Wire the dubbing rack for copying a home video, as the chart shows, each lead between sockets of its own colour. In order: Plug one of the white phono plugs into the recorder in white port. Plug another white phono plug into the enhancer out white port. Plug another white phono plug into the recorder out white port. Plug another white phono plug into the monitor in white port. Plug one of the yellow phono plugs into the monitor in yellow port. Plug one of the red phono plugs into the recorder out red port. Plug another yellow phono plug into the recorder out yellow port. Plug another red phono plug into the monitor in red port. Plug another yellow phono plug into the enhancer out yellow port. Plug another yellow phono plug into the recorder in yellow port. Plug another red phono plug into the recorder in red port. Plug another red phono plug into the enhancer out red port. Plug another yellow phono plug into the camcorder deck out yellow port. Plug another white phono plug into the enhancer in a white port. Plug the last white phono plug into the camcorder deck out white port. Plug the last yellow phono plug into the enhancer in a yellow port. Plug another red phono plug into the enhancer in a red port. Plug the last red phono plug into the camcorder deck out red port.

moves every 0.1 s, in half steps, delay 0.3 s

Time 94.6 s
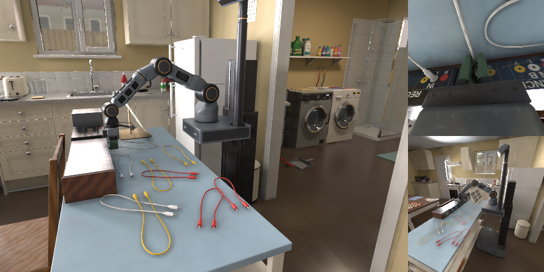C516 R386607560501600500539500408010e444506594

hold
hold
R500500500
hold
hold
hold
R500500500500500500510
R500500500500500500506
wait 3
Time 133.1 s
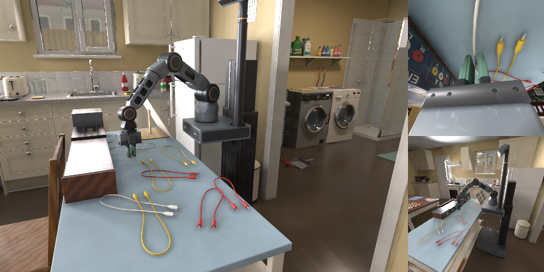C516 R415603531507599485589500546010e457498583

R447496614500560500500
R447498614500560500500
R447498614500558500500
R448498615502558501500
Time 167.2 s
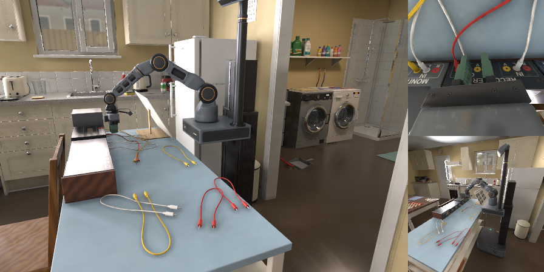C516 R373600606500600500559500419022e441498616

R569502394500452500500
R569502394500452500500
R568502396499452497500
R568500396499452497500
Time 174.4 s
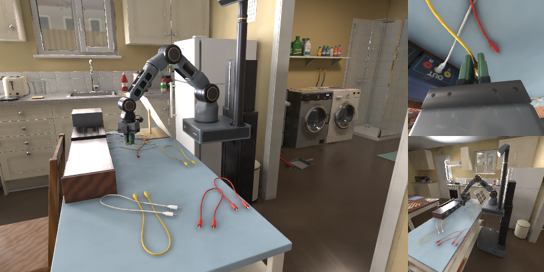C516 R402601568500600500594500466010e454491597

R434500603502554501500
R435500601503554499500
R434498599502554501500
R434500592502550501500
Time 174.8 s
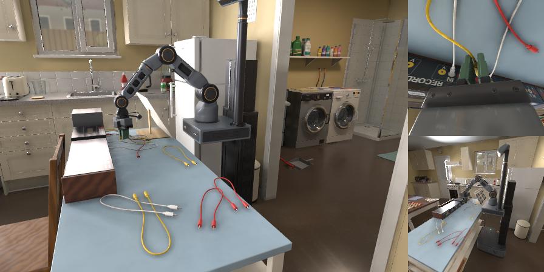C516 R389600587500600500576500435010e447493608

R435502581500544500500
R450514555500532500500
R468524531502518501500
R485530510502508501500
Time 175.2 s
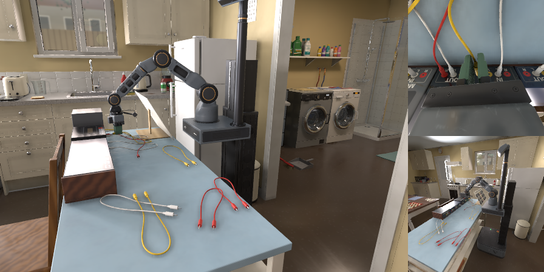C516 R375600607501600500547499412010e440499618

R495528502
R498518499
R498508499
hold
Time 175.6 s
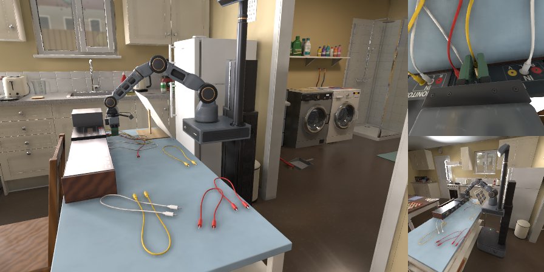C516 R370606611501600500538500408010e436505620

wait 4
R498500499
R496500495
R492500494
R491500495
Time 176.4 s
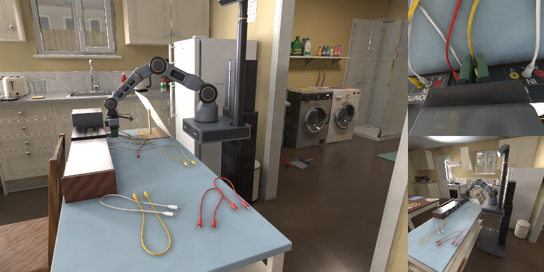C516 R370607611501600500539500408010e436505620

R490500497
R490500497
R488500496
R487498495
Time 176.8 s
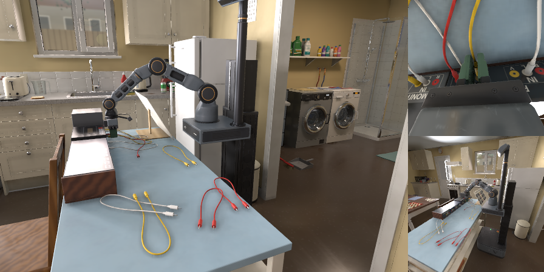C516 R368607610501600501539500408010e435507619

R487498495
R487498495
R487498495
R483496493
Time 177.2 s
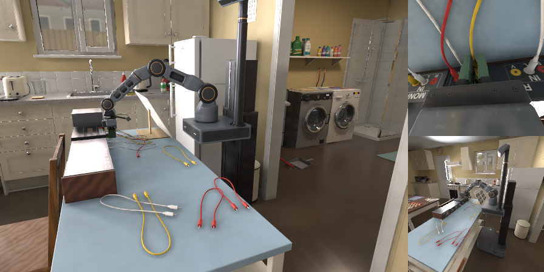C516 R366607610502600501539500408010e434509619

R483498493
R483498493
hold
hold
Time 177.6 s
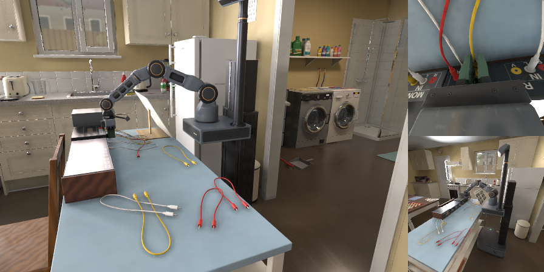C516 R365607609502600501539500408010e433511619

R496496498
R502496501
hold
R502496501
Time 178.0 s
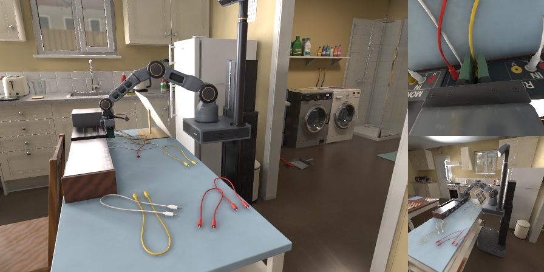C516 R365607609502600501539500408010e433510619

hold
hold
R500500500500500500500
hold
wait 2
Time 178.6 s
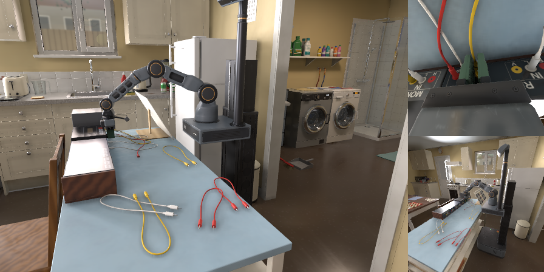C516 R365607609501600501539500408010e434510619

R502500501500500500510
R502500501500500500506
hold
hold
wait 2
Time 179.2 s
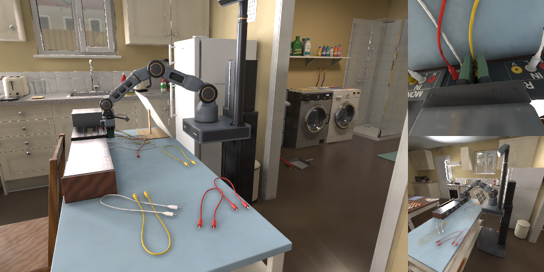C516 R365607609501600501539500408013e434510619

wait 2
R504472500
R514448496499494502505
R536456469498472504500
R560484441497448505500
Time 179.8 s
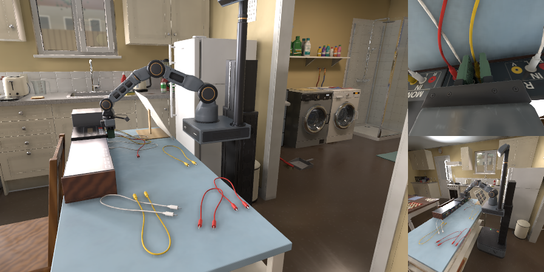C516 R365606609501600501539500408016e434508619

R578496421495432506500
R583498415493426505500
R584500413494424503500
R586502410494422503500
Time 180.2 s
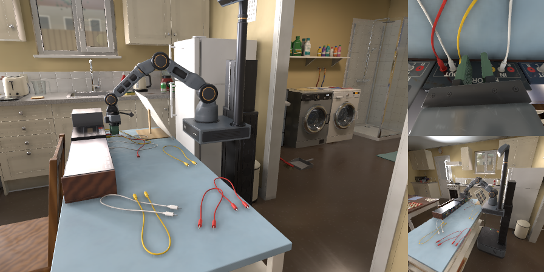C516 R377600598497600498567500426021e443496614

R588502411492422503500
R586500414490424502500
R583500415489428499500
R581502419492432498500
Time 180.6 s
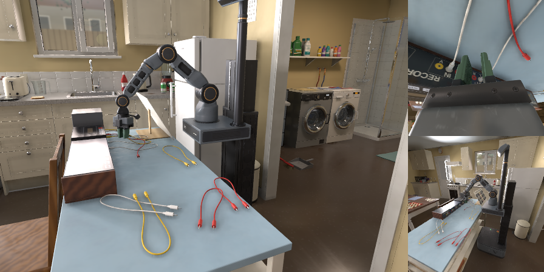C516 R396600579497600491597500476021e451489606

R563502436494444499500
R541500456495462497500
R523500478496480498500
R509500491498492499500
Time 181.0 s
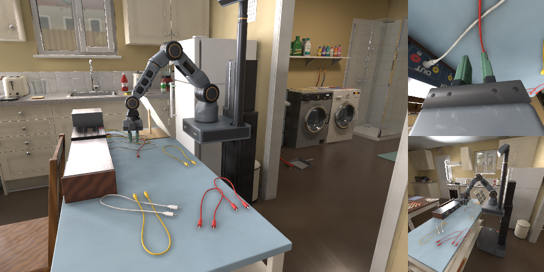C516 R413600563503599486597501525021e458486600

R502500496
hold
hold
hold
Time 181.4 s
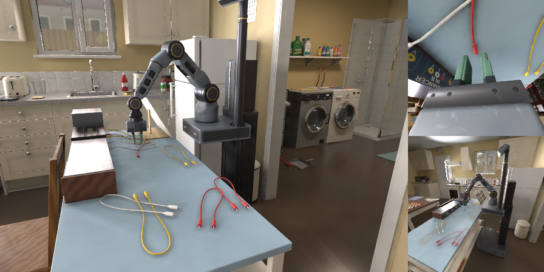C516 R416600560506599485594500534021e459486598

hold
R497526501
R496550503
R496556503500498500500
R497548501
R500534500
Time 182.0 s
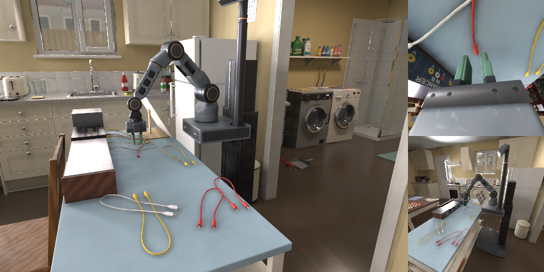C516 R416606560506599485594500534021e456490597

R500522500
R502514501
R500510500
R500508500
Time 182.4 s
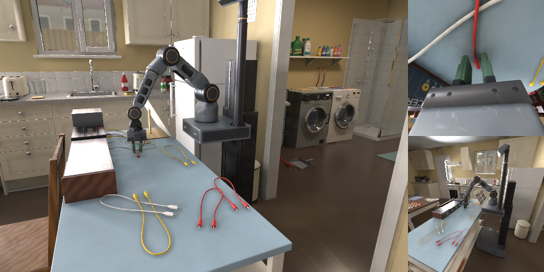C516 R415614560506599485594500535021e452495594

R500508500
hold
hold
R500502500500500500478
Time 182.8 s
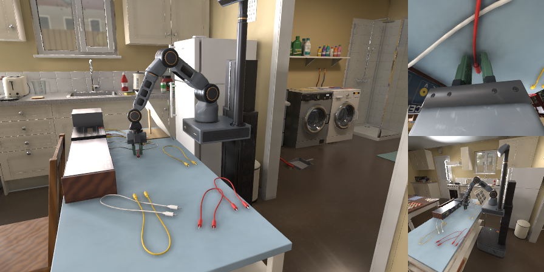C516 R415616560506599485594500535022e451496594

hold
hold
hold
hold
hold
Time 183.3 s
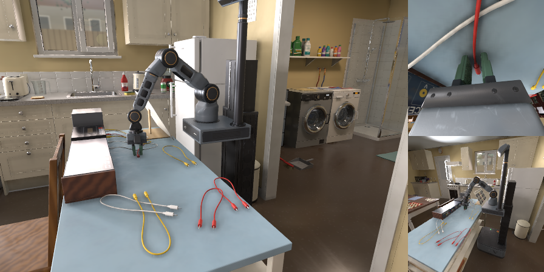C516 R415616560506599485594500535016e451496594

hold
hold
R500474500
R497448501
R495434509500506500500
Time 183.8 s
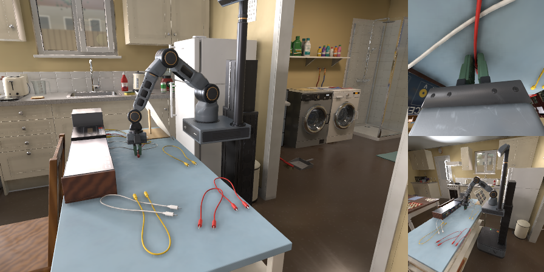C516 R416615560506599485594500535010e451496594

R486438522500514500500
R465456554500530500500
R444480586500546500500
R433492601500554500500
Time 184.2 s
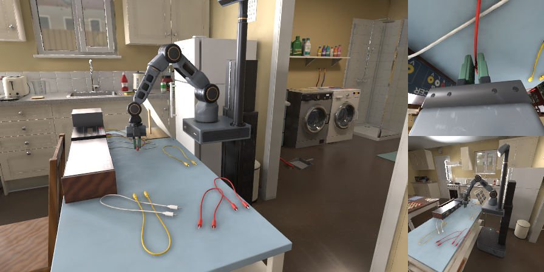C516 R414603562505599484595500530010e457488599

R433496601500554500500
R436498600500554500500
R434500603500556500500
R433500605502556501500
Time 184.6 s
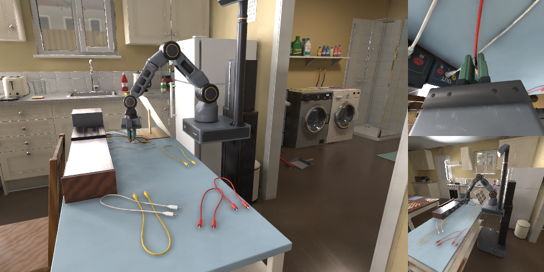C516 R401600582499599483600500493010e453487610

R434498603502556501500
R435498601502556501500
R434498603500556500500
R432500602500554500500
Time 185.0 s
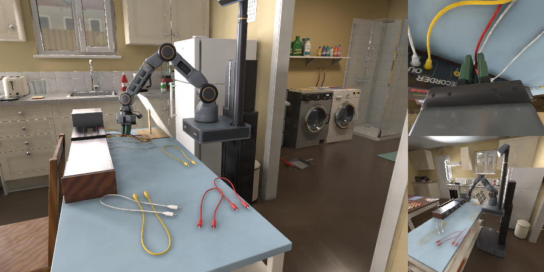C516 R387600604492599485588500453010e448489620

R432500600502554501500
R429498592502552501500
R432500577502546501500
R448512552502534501500
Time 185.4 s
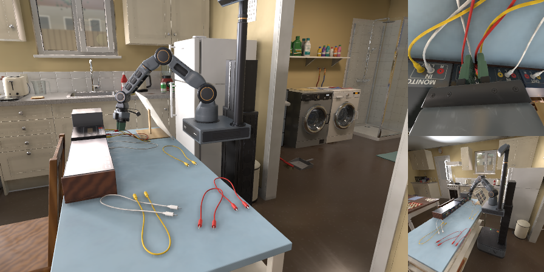C516 R372600626487599489562500421010e442495630

R471526525500518500500
R485530508
R493528501
R498518499
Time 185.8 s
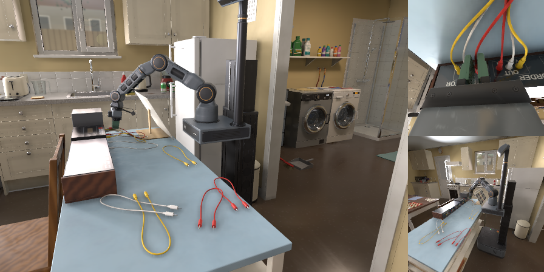C516 R361602638485599493540500408010e437504635

R501508498
hold
hold
hold
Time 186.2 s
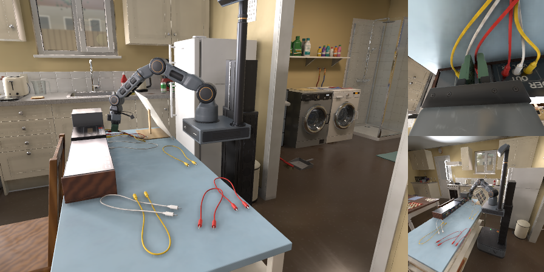C516 R360606638485599493539500408010e435507635

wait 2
R496500498
R492500498
R490500497
R491500495
R491500495
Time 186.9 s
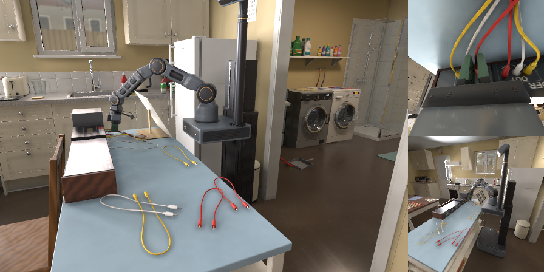C516 R359606638485599493539500408010e435507635

R488500496
R488500496
R488498496501500503500
R487498495
